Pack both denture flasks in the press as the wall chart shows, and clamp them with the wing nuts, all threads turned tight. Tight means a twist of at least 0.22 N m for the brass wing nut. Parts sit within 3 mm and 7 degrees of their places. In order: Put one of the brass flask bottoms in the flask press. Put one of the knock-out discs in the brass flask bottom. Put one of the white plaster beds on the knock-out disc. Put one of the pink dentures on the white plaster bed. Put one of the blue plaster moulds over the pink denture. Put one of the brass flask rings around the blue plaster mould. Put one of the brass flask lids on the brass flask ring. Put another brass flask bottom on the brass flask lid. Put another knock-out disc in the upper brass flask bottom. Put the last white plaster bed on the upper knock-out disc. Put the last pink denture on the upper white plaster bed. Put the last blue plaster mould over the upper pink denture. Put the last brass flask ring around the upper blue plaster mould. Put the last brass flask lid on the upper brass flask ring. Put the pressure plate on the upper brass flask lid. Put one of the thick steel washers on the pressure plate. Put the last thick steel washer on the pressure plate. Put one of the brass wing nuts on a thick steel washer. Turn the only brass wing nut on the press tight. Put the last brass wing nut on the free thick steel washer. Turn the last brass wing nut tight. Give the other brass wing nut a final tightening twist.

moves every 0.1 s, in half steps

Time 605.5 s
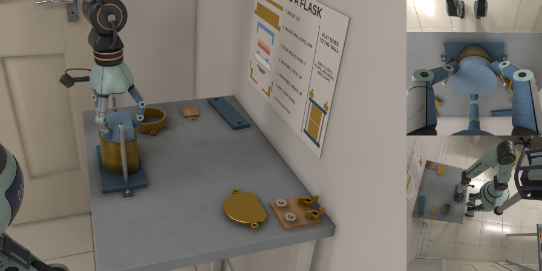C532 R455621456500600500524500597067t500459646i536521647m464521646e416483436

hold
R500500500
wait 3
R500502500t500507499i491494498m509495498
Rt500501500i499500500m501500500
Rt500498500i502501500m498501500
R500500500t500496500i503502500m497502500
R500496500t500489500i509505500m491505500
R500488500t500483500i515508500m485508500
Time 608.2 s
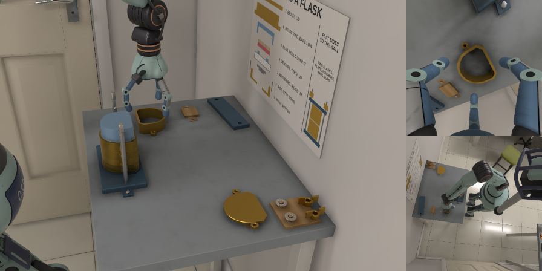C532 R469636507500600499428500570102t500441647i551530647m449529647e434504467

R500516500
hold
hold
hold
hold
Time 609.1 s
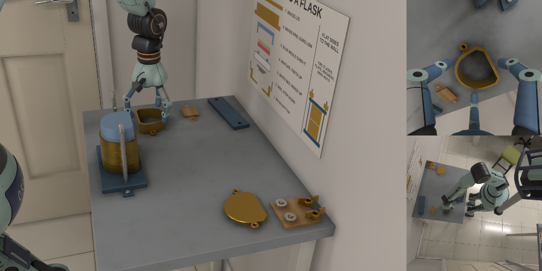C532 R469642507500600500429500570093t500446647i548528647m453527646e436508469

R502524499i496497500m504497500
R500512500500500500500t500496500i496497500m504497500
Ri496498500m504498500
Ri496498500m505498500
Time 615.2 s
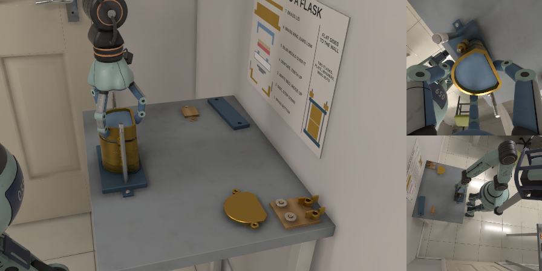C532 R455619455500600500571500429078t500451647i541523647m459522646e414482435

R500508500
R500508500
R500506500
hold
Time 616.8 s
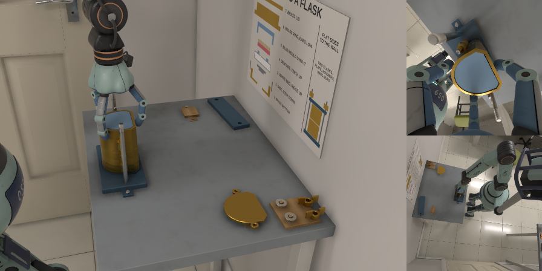C532 R455620455500600500571500429084t500449647i543524647m457523647e415483435

R502452499500502500500t500483500i515509500m484510500
R511426494500506500500t500488500m487508500
R527412486500510500500i507505499m493505499
R556432471498522501500
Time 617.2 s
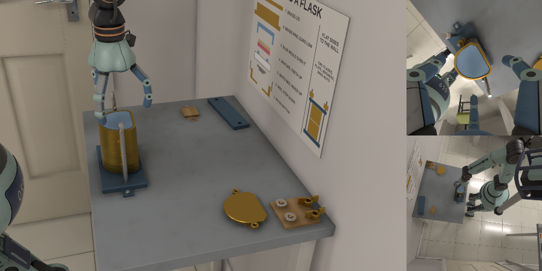C532 R458605454500600500568500427115t500434647i557532647m443532647e404479430

R586468457498536501500
R602508451500542500500
R601538450500540500500
R596554451499540498500
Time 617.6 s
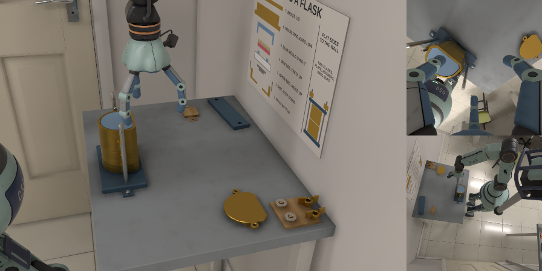C532 R478605444499600501544501410116t500434647i557533646m443533646e416482431

R595560452499538498500
R596564451499538498500
R595564452499540498500
R593562453499540498500
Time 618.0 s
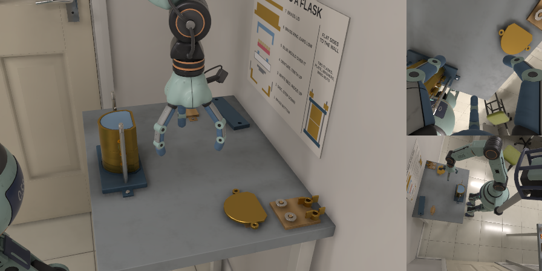C532 R498618433499600501516501401116t500434647i557533646m443533646e437493429

R593564453499538498500
R596566454499538498500
R593566456497536497500
R577560462499532496500
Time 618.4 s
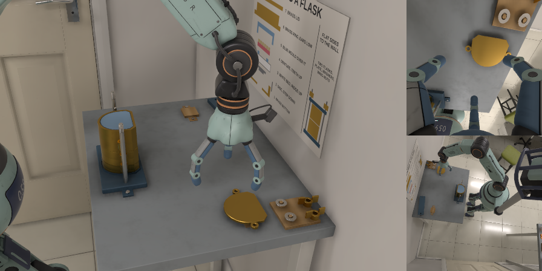C532 R519631423499600500488500401116t500434647i557533646m443533646e455510425

R559554471500524497500
R535542482499514498500
R516532495499506498500
R503516500
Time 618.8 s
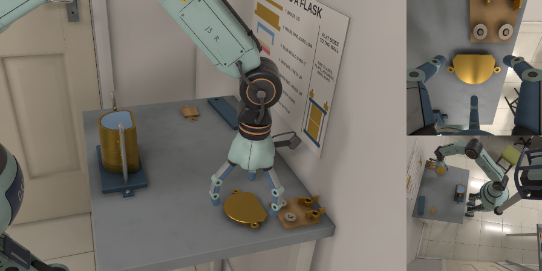C532 R527640419499600500476500403116t500434647i557533646m443533646e463520423

hold
R500500500
hold
hold
R501510502t500506500i495497500m505497500
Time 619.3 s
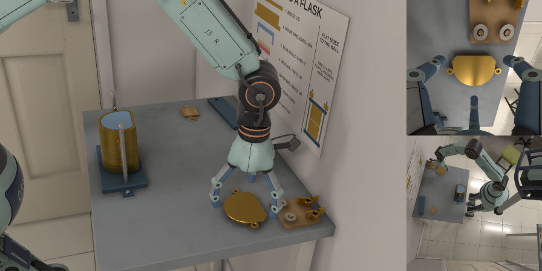C532 R527641419500600500476500403116t500434647i557533646m443533646e463520423

R503520500
R503526500i495497500m505497500
R501528502i495497500m505497500
R501520502i495497500m505497500
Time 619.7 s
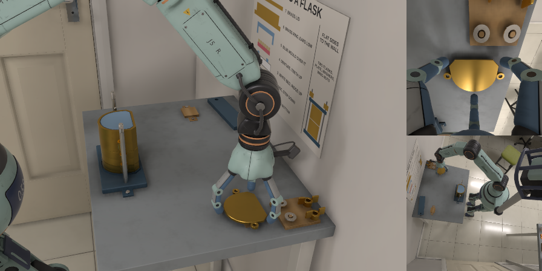C532 R528647419500600500476500403104t500440647i552530646m448530646e465524423

R500510500t500501500i495497500m505497500
Rt500503500i495497500m505497500
Rt500504500i495497500m500500501
Rt500504500i499500500
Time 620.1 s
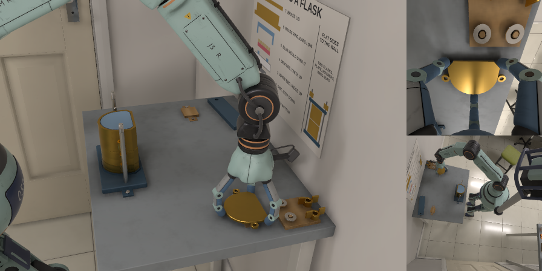C532 R528648419500600500476500403096t500442647i547527646m451528647e465524423

Rt500499500i499500500m501500500
Rt500505500i491495500m510494500
Rt500512499i483490498m518490498
Rt500517499i478487497m523487497
hold
R500496500i479489497
R500478500t500516499i479490497
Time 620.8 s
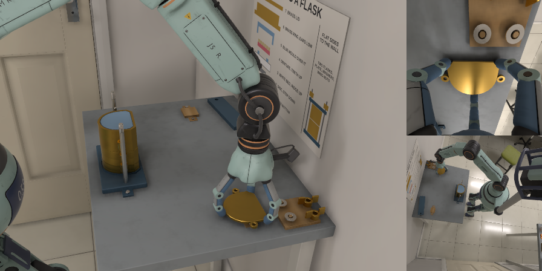C532 R528648419500600500476500403092t500444647i545525646m453527647e465524423

R497454503
R486428511
R473410524
R453412540500502500500
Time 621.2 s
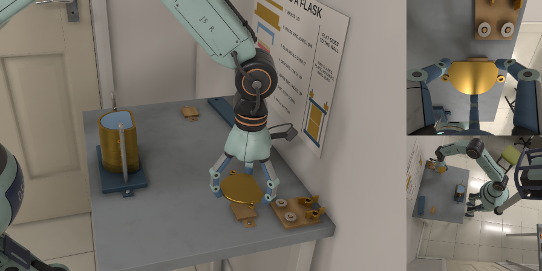C532 R525634421500600500476500403092t500444647i545525646m453527647e459514425

R437422553
R428438563
R421450568
R417460572
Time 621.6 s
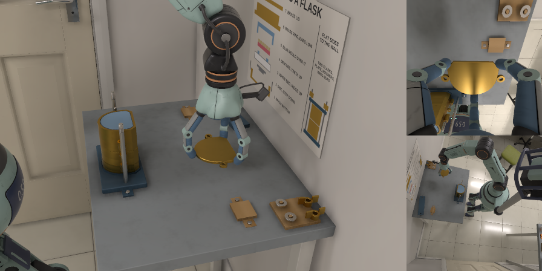C532 R510620435501600500475500403092t500444647i545525646m453527647e444499430

R414468572
R413472570
R411474568i479491497m522486497
R405476563
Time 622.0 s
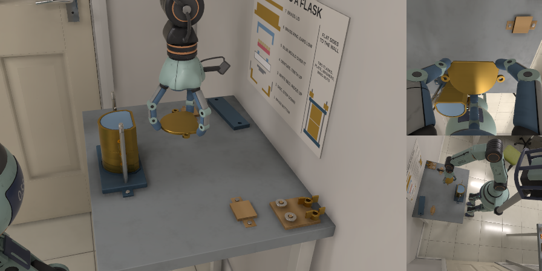C532 R490614450501600499475500403092t500444647i545526646m453527647e430489435

R403476555
R396480537
R394488515
R405500497
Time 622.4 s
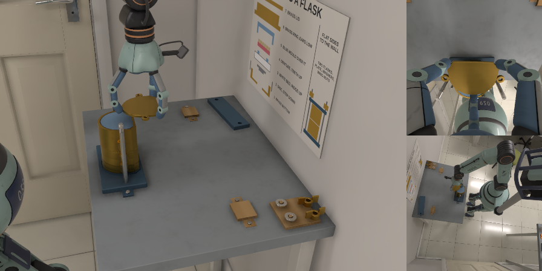C532 R468610458501600499475500403092t500444647i545526646m452526647e414482435

R425512486
R457518488501500502500
R483520495
R496514498
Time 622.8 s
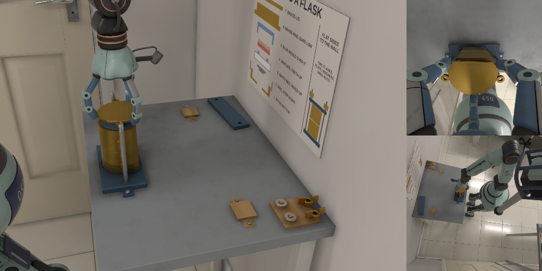C532 R457613456501600500475500403092t500444647i545526646m452526647e410481433

hold
Ri480490497m523488497
hold
hold
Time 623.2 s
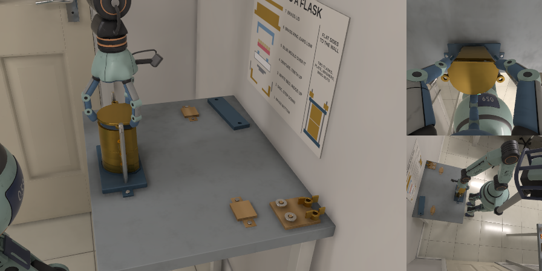C532 R457614456500600500475500403092t500444647i545526646m452527647e411481433

R503500500
R502504499501496502500
R500506497
R500504497
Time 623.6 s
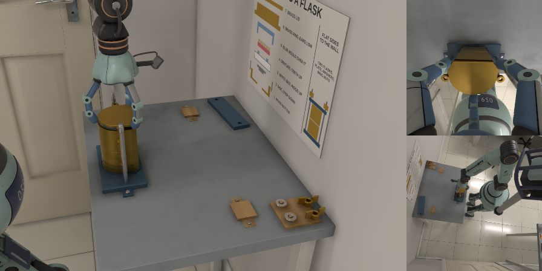C532 R458615456500600501477501403092t500444647i545526646m452527647e412481434

R500504500
R500506500
R500508500
R500508500
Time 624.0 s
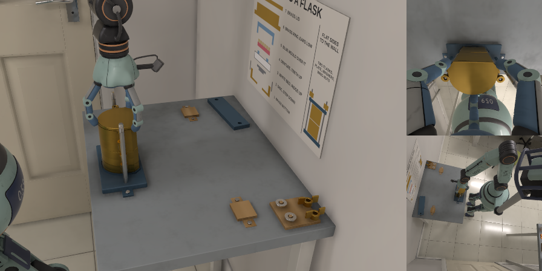C532 R458617456500600501476500403092t500444647i545526646m452527647e413482434

R500506500
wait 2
Rt500509500i489494499m513493499
R501502502t500501500i499499500m501499500
R501500502t500498500i502501500m498501500
R501496502t500496500i503502500m497502500
R501476502500498500500t500491500i510506500m493504500
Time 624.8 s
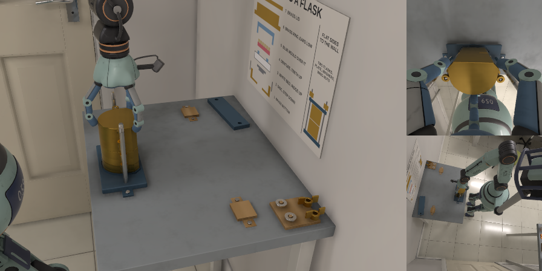C532 R458616456500600500477500403099t500441647i547527646m449529647e414482435

R508458509500492500500t500487500i515509500m486508500
R533460535500468500500t500490500i512507500m491506500
R561476564500442500500t500495500
R576500582500426500500t500499500
